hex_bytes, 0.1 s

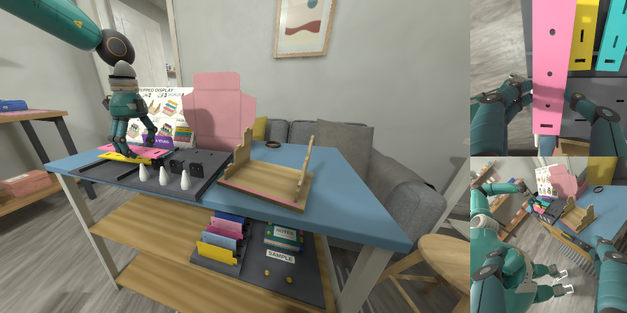R 262 -161 31, -64 55 54, 77 43 46, 126, tips 0 -75 146, 12 74 147, -12 74 147. L -267 155 411, -1 100 -1, 35 1 94, 44, tips 0 31 145, 12 -30 147, -12 -30 146. Base. Head 46 23. Camera 251, 0 40 92, 100 0 0

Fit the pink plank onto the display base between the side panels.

8008008008008008000008008008008008008008008008006D182E801800803821C5A800800800800800800800800800800800800800800
